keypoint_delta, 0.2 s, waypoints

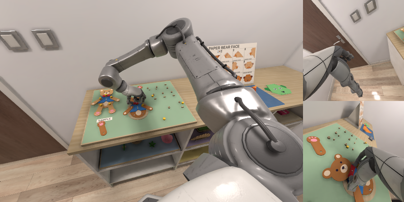R -88 463 494, 0 100 6, 98 -2 17, 22, tips 15 23 122, 18 76 124, 7 48 69, -11 45 62. L -594 165 121, 0 100 0, 58 0 -82, 104, tips 9 10 133, 25 -112 135, 6 -113 135, -11 -113 131. Base. Head -35 42. Camera 499, 0 67 74, 100 0 0

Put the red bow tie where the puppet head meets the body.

R500502500515500503485500498t500505499i501495498m500500500r500500500 L500500500499501500499500500 B500500500
